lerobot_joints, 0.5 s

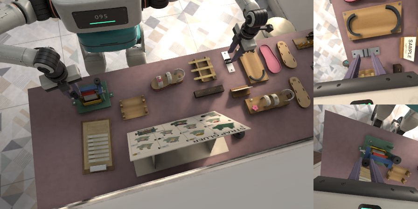R joints 117 43 -98 115 -68 91 -122, 383 -160 137, 1 0 -100, -23 97 0, 27. L joints 97 109 -86 105 -89 101 -90, 261 582 65, 0 0 -100, 100 8 0, 38. Torso joints 233. Base. Camera 776 84 999, -32 9 -94, 16 99 4
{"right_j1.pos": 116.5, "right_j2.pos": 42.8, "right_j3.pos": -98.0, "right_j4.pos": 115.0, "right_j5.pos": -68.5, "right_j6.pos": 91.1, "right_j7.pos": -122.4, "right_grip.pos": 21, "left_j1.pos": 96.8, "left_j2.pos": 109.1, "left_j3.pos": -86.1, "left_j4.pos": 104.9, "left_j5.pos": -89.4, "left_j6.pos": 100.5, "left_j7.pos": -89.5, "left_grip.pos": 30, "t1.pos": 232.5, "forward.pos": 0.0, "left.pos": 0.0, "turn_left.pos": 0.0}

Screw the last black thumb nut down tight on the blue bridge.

{"right_j1.pos": 123.0, "right_j2.pos": 42.0, "right_j3.pos": -105.5, "right_j4.pos": 115.0, "right_j5.pos": -65.3, "right_j6.pos": 86.7, "right_j7.pos": -59.0, "right_grip.pos": 15, "left_j1.pos": 96.9, "left_j2.pos": 109.1, "left_j3.pos": -85.9, "left_j4.pos": 105.0, "left_j5.pos": -89.3, "left_j6.pos": 100.7, "left_j7.pos": -89.4, "left_grip.pos": 30, "t1.pos": 231.8, "forward.pos": 0.0, "left.pos": -0.1, "turn_left.pos": 0.0}
